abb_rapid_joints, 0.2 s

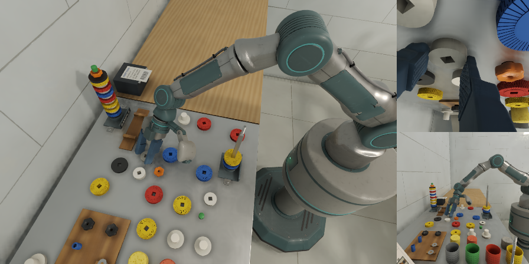R joints -19 50 81 50 41 -87, 668 354 21, 10 57 -82, -94 32 10, 40. Torso joints 89. Camera 384 591 714, 21 -51 -83, -90 -44 4
MoveAbsJ [-19.1,50.4,81.0,50.0,41.1,-87.3], vmax, fine, tool0;
g_MoveTo 39.7;
Set_torso [89.3];

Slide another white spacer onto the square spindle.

MoveAbsJ [-19.1,50.2,81.0,49.9,41.2,-87.2], vmax, fine, tool0;
g_MoveTo 26.2;
